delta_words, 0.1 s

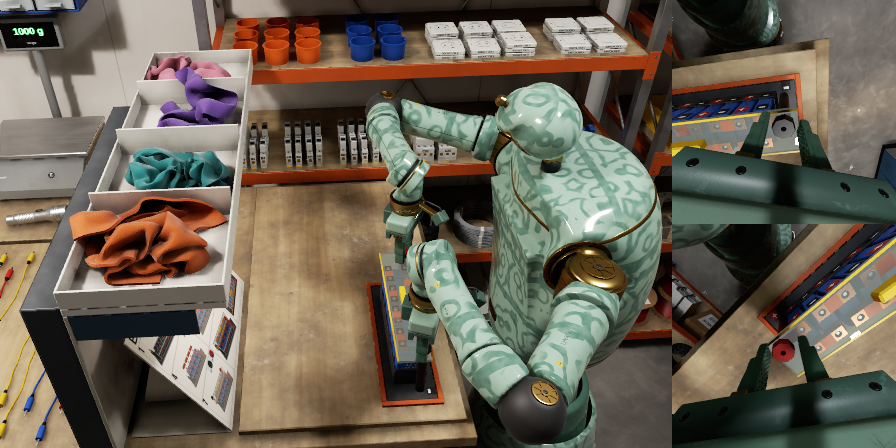R 135 929 1102, 0 100 0, -43 0 -90, 36. L 150 930 824, 0 100 0, -30 0 -95, 36. Base. Camera 1077, -1 61 79, 100 2 0

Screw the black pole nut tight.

R down 1 ccw 29 L up 1 ccw 29 B500500500
